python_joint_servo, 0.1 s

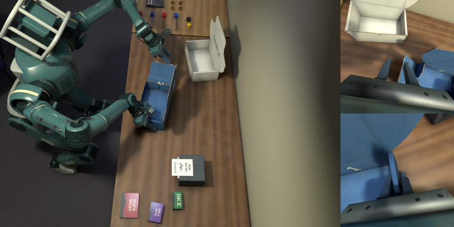R joints 113 28 -121 107 -112 60 -92, 544 -107 29, 56 -1 -83, -2 -100 0, 22. L joints 105 52 -91 109 -109 79 -115, 546 227 136, 59 2 -81, 10 -99 4, 35. Torso joints 188. Base. Camera 679 -853 1374, -4 52 -85, 98 18 6
right.servo_j([1.981, 0.484, -2.113, 1.859, -1.954, 1.045, -1.598])
right.gripper.move(0.022)
left.servo_j([1.825, 0.913, -1.590, 1.908, -1.908, 1.376, -2.005])
left.gripper.move(0.035)
torso.move(0.188)
base.move(0.000, 0.000, 0.000)

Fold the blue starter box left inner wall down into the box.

right.servo_j([1.979, 0.485, -2.114, 1.859, -1.956, 1.044, -1.597])
left.servo_j([1.804, 0.989, -1.596, 1.920, -1.937, 1.286, -2.172])
